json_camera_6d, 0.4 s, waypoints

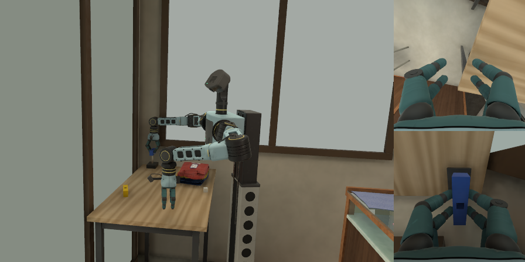R -330 145 2284, -6 98 18, -100 -8 6, 19, tips 18 -16 130, 19 19 131, -19 18 131, -19 -17 130. L -127 318 1337, -5 99 16, -15 -16 97, 45, tips 18 30 131, 19 -31 131, -19 -31 131, -19 31 131. Base. Camera 1450, 4 -99 -16
{"right": {"position": [-0.330, 0.145, 2.284], "rotation": [-0.072, 0.171, -0.983, -0.995, -0.076, 0.060], "gripper": 0.019, "thumb": [0.018, -0.016, 0.130], "index": [0.019, 0.019, 0.131], "middle": [-0.019, 0.018, 0.131], "ring": [-0.019, -0.017, 0.130]}, "left": {"position": [-0.127, 0.318, 1.337], "rotation": [-0.987, -0.020, -0.157, -0.152, -0.164, 0.975], "gripper": 0.045, "thumb": [0.018, 0.030, 0.131], "index": [0.019, -0.031, 0.131], "middle": [-0.019, -0.031, 0.131], "ring": [-0.019, 0.031, 0.131]}, "base": [0.000, 0.000, 0.000]}

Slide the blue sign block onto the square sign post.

{"right": {"position": [-0.331, 0.158, 2.286], "rotation": [-0.072, 0.171, -0.983, -0.995, -0.077, 0.059], "gripper": 0.004, "thumb": [0.018, 0.006, 0.120], "index": [0.019, -0.018, 0.108], "middle": [-0.019, -0.020, 0.107], "ring": [-0.019, 0.018, 0.109]}, "left": {"position": [-0.127, 0.318, 1.337], "rotation": [-0.987, -0.021, -0.158, -0.152, -0.165, 0.975], "gripper": 0.045, "thumb": [0.018, 0.030, 0.131], "index": [0.019, -0.031, 0.131], "middle": [-0.019, -0.031, 0.131], "ring": [-0.019, 0.031, 0.131]}, "base": [0.000, 0.000, 0.000]}
